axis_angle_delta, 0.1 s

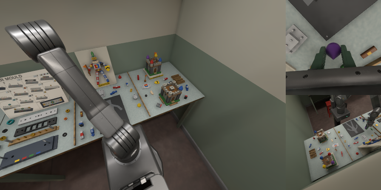R 529 163 71, 0 0 -100, -82 57 0, 33. Base. Camera -98 -28 744, 58 -25 -77, -39 -92 0

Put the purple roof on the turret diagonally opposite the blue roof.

position: -1.4 -5.7 1.4; rotation: -0.04 0.06 -1.00 1.0; gripper: 2.2
base: 0.0 0.0 0.0
